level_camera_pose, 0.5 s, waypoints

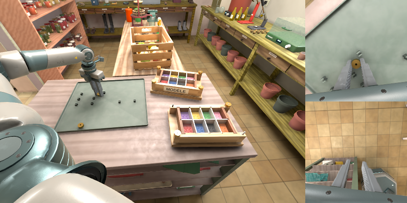R 697 409 279, 0 100 0, -10 0 -99, 35. L -330 551 620, 0 100 0, 92 0 -40, 25. Base. Head 34 45. Camera 1411, 0 71 71, 100 0 0
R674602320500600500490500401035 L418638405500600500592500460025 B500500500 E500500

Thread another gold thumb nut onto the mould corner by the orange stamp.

L423616403500600500593500463000
